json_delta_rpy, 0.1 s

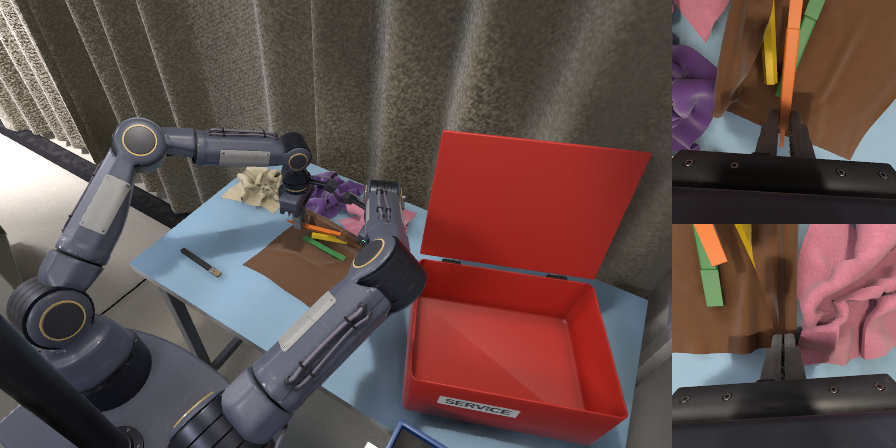R 653 -136 30, 17 13 -98, 98 0 17, 1. L 590 50 71, 0 0 -100, -98 -22 0, 11. Base. Camera -18 -448 868, 59 37 -72, 54 -84 0

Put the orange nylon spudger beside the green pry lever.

{"right": {"grip": 0.00}, "left": {"position": {"x": 1.2, "y": -3.5, "z": -3.5}, "rotation": {"roll": 0.0, "pitch": 0.0, "yaw": -3.4}, "grip": 0.07}}
